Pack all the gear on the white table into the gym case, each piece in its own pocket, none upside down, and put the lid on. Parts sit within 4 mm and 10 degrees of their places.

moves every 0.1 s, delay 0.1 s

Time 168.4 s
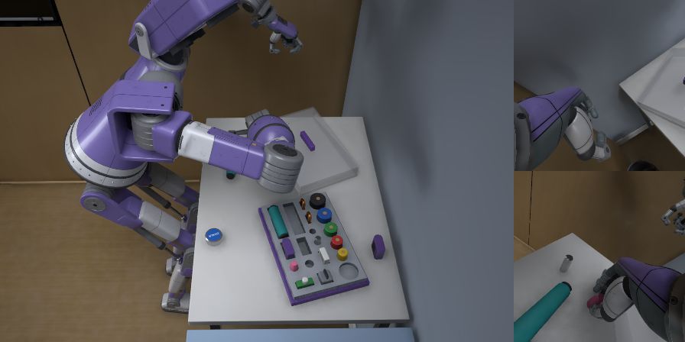C549 R494777520500600499496501600020t515528624i524565625m506562625r490540566e509701428 L521738592500600500400500500018t517476606i517430608m506456574r490459565e430681627

Rt500499500i500496500m501500500
Ri500496500m500501499
Ri500496500m500501499
Ri500496500
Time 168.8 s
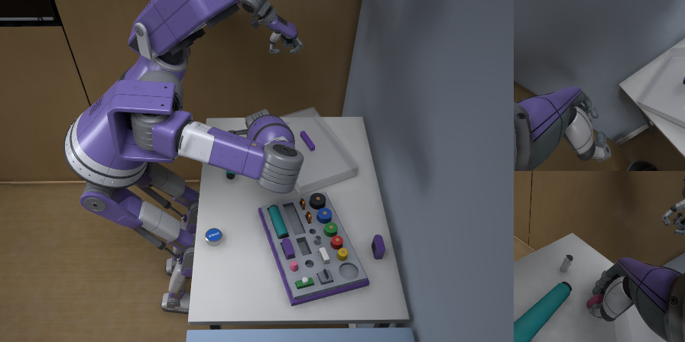C549 R494777520500600499496501600018t515528624i524560625m507560626r490540566e509701428 L521738592500600500400500500018t517476606i517430608m506456574r490459565e430681627

Ri500495500
Rt500504500i500499500m500499500
Rt500507499i499500499m500498499r500501498
Rr500500497
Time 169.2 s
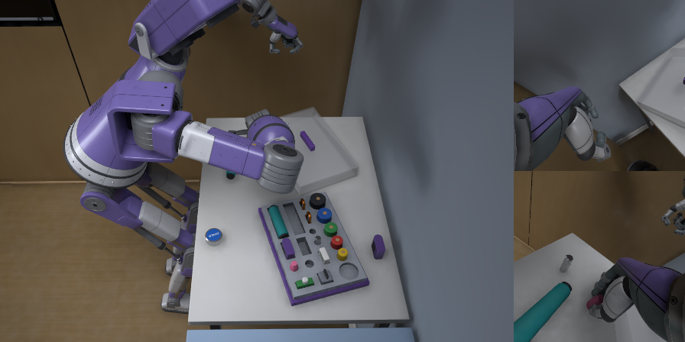C549 R494777520500600499496501600017t515527624i524556626m506561625r490540566e509701428 L521738592500600500400500500018t517476606i517430608m506456574r490459565e430681627

Rt501507499i499497499m500497499
R500499500t501507499i499495499m500496499r500500497
R501492499t501508498i499494499m500495499r500500497 L496498505500498500500
R502482497t500508498 L491495512500497500500
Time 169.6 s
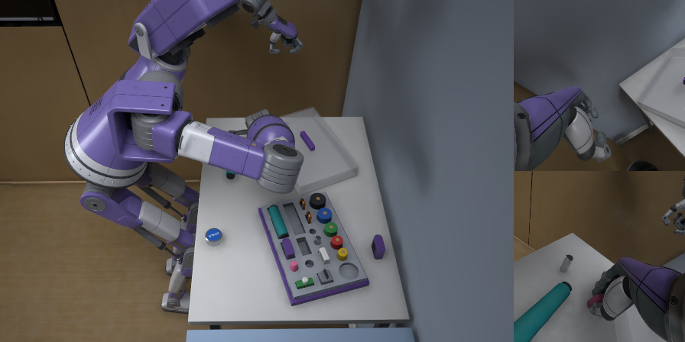C549 R494777520500600499496501600015t515530624i524558625m506560625r490540563e509701428 L521738592500600500400500500018t517476606i517430608m506456574r490459565e430681627

R508474486r500501497e497470486 L484492521500495500500e477484494
R516471473e491460475 L478489528500493500500e468479491
R522474464t500509497r500501497e485461468 L476488530500492500500e467476488
R526480460500501500500t501510497i499495498m499495498e480469465 L477488529500492500500e469480487
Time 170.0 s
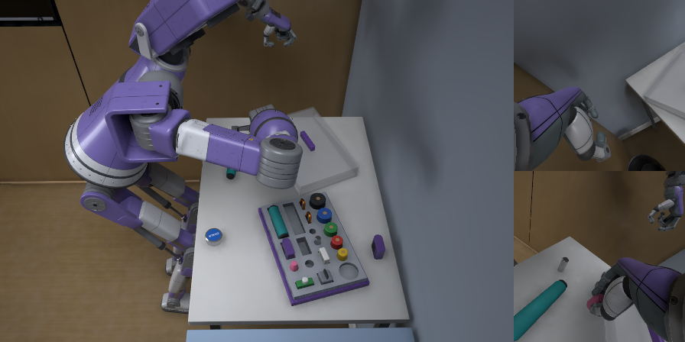C549 R498767514501600500496501600014t515529624i523557626m506560625r490541559e507690421 L514735601500600500400500492018t517476606i517430608m506456574r490459565e420674625

R528485457t501512497i499494498r500501498 L481491524500494500500
R529487455 L487494518500496500500
R528489455t501511497r500501499 L494497509500498501500
R528489456r500501499
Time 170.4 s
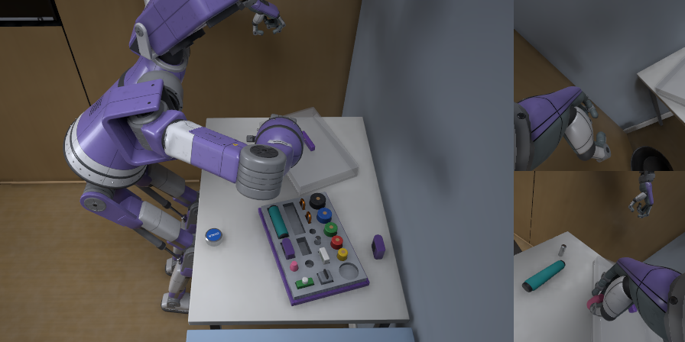C549 R510760495501600500497500600013t515530624i524557626m506559625r490542557e497681405 L506731611501600500401501483018t517476606i517430608m506456574r490459565e410667620

R527490457500500501500 L500500500
R526491459e481504482
R520493468499500500500
R515495478
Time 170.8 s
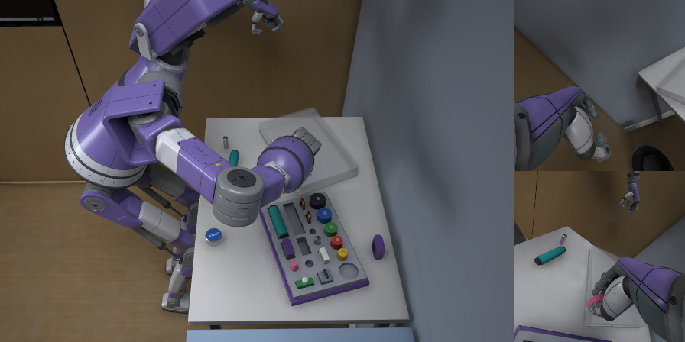C549 R521755476500600501498499600013t515530624i524557626m506559625r490543556e486684394 L506731612500600500402500482018t517476606i517430608m506456574r490459565e409667620

R507498489
R502499497
hold
hold
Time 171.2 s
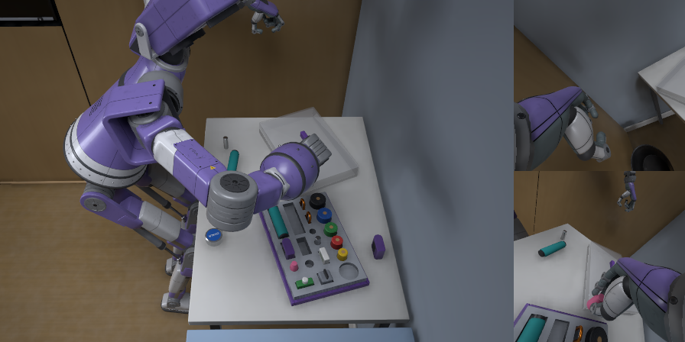C549 R525754470500600500498500600013t515530624i524557626m506559625r490543556e484685392 L506731612500600500402500482018t517476606i517430608m506456574r490459565e409667620

hold
B500498500
B501494500
B501488500
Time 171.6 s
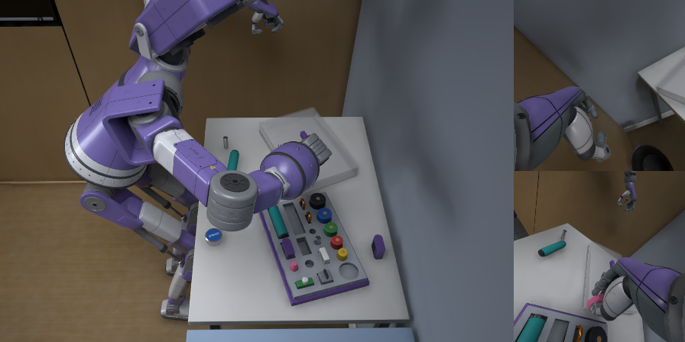C549 R525754470500600499498501600013t515530624i524557626m506559625r490543556e484685392 L506731611500600500402500482018t517476606i517430608m506456574r490459565e409667620

B501483500
B502479500
B502476500
Rt500510497m500494497 B502472500
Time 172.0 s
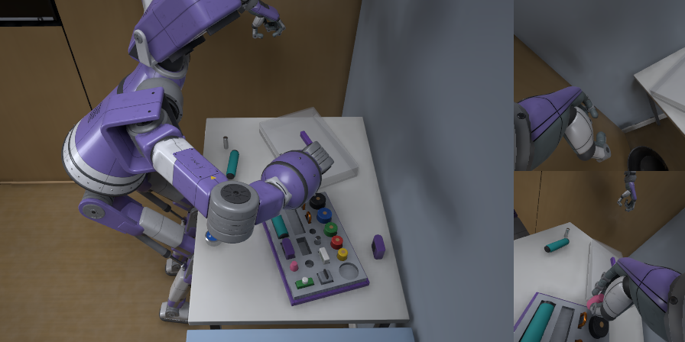C549 R526754462500600499498501600013t515530624i524557626m506559625r490543556e485685385 L506731603500600500402500482018t517476606i517430608m506456574r490459565e410667613

B503469500
B503466500
Rt500509498i499495498m500496498 B503464500
Rt499508498i499496498m500497499 B503464500
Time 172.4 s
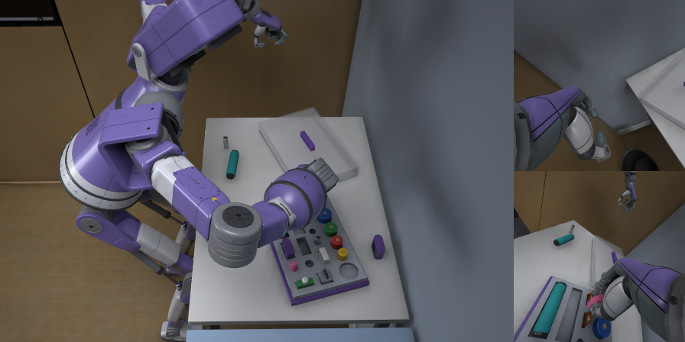C549 R528754448500600499498501600013t515530624i524557626m506559625r490543556e486685372 L508731589500600500402500482018t517476606i517430608m506456574r490459565e411667599

B503464500
Rt500508498 B503465500
B503465500
B503466500
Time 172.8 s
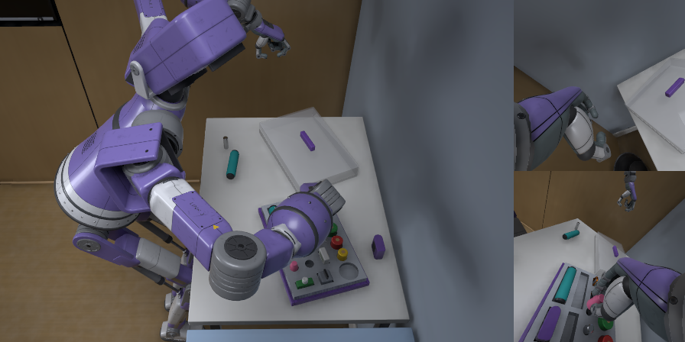C549 R529754432500600500498500600014t514529624i523557625m506560625r490543556e487685356 L509731573500600500402500482018t517476606i517430608m506456574r490459565e413667584

B503468500
B502471499
B502475499
B502479500
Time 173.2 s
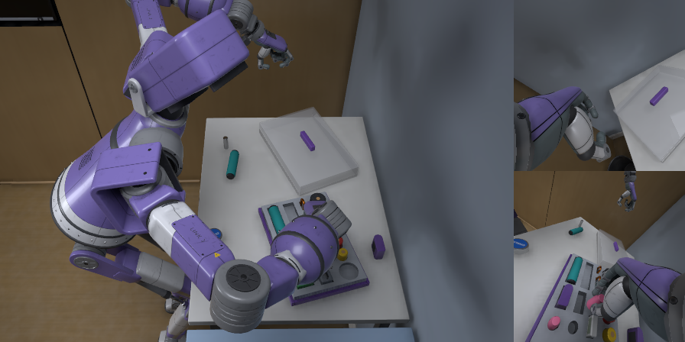C549 R530754418500600500498500600014t514529624i523557625m506560625r490543556e489685341 L511731560500600500402500483018t517476606i517430608m506456574r490459565e414667569

B502482501
B501487500
B500492500
hold
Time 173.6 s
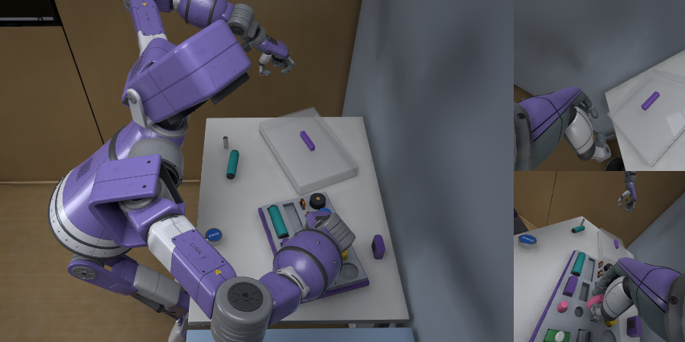C549 R531754411500600500498500600014t514529624i523557625m506560625r490543556e489685333 L512731552500600500402500483018t517476606i517430608m506456574r490459565e415667561

hold
hold
hold
hold
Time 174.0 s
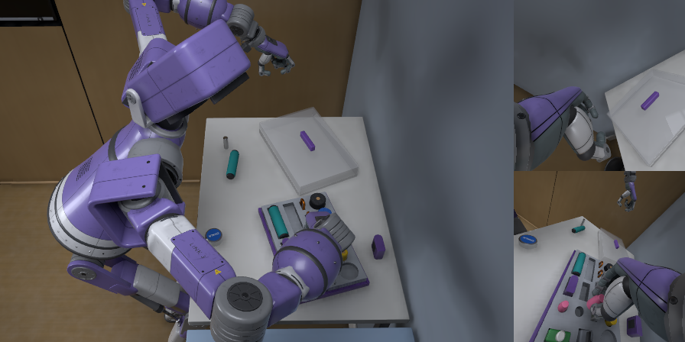C549 R531754411500600500498500600014t514529624i523557625m506560625r490543556e489685333 L511731553500600500402500483018t517476606i517430608m506456574r490459565e415667561

hold
Lt500502504i500496506m500500504
Lt501511514i501485515m499497522
Lt502524518i502473517m498476543
Lt498532512i504470509m499451544
